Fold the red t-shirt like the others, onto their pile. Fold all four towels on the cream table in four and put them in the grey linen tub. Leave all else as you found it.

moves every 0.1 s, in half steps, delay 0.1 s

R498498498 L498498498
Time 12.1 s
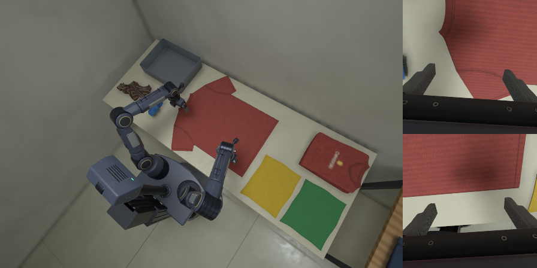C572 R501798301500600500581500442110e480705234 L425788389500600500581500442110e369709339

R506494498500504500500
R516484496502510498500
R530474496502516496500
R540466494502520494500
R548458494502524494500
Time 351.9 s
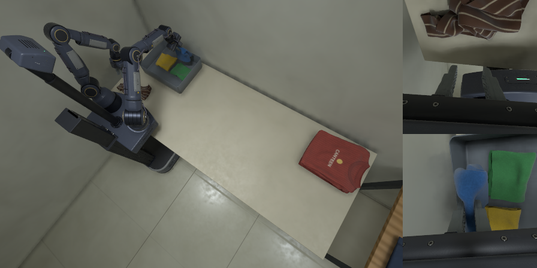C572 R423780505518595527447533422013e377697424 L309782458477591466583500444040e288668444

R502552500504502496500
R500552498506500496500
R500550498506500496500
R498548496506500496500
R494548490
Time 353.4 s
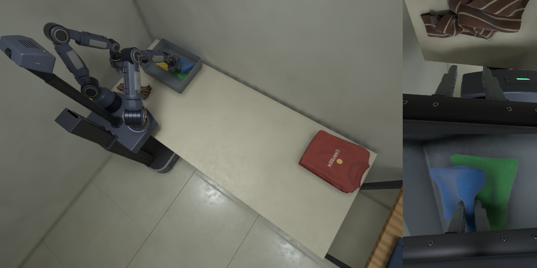C572 R414816491522592532447539424013e374703428 L309782458477591466583500444040e288668444

R476528462496500502500
R478522466496500502500
R482518470496500504500
R486514476
R490510480498500502500
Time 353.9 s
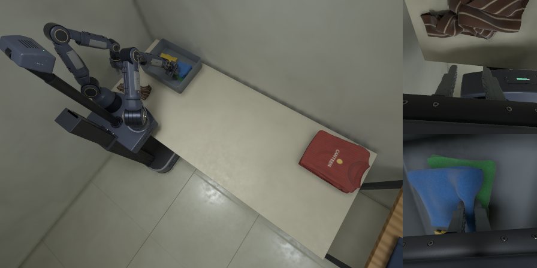C572 R408823483520594529447535423013e373703428 L309782458477591466583500444040e288668444

R494504488
hold
hold
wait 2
R500498498500498500531
R498496498
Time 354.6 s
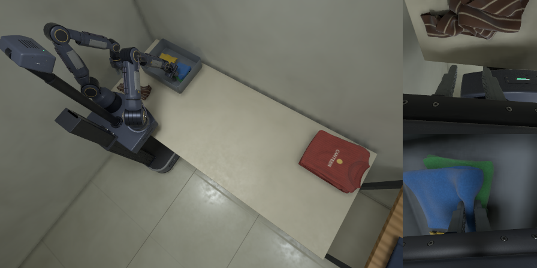C572 R407824481519594528447534423013e373703428 L309782458477591466583500444040e288668444

R498492496498500502500
R496490494496500502500
R494490490492500504500
R492492486488500508500
R492488486484500510500
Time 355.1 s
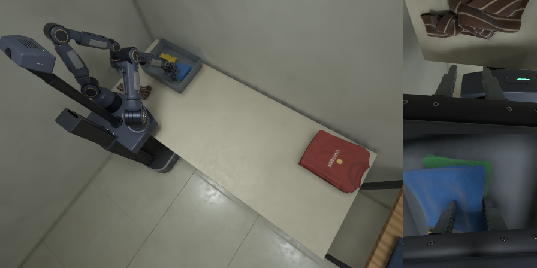C572 R406822480517595525446530421044e373702428 L309782458477591466583500444040e288668444

R492484486482500512500
R492472486480500514500
R494458488478500514500
R498440496482500512500
R502426502486500510500
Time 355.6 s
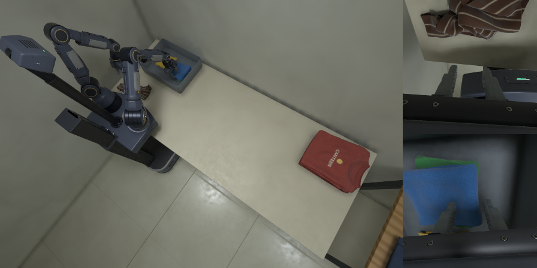C572 R404815477505600507444509418044e374700426 L309782458477591466583500444040e288668444

R508418510492500506500
R512412516494500504500
R514414520496500502500
R516422522496500502500
R510452512
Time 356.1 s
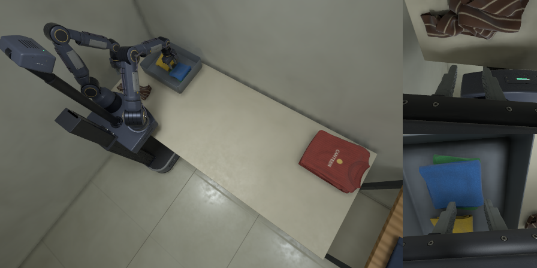C572 R407793482501600501444501417044e376694421 L309782458477591466583500444040e288668444

R504482502
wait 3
R500500498
R500500500
hold
R498500498
hold
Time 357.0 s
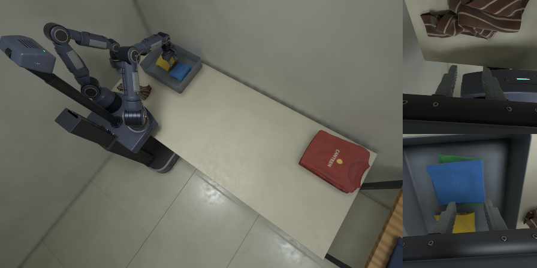C572 R408789483500600500444500417044e376693421 L309782458477591466583500444040e288668444

hold
R496498494500496500516
R494496488500490500500
R490496484500484500500
R488494482502482500500
R486496480502480498500
